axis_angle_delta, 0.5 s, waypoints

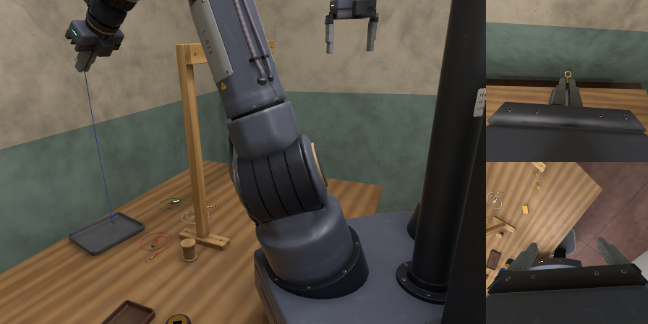R 490 -154 1271, 0 0 -100, 0 -100 0, 110. L 546 537 1265, 52 53 -67, 71 -70 -1, 5. Base. Camera -353 350 1298, 92 -21 -34, -24 -97 -5

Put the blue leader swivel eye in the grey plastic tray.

right position: 0.0 0.0 0.0
left position: 3.1 1.9 -0.8; rotation: 0.62 -0.79 0.00 3.0; gripper: 0.0
base: 0.0 0.0 0.0
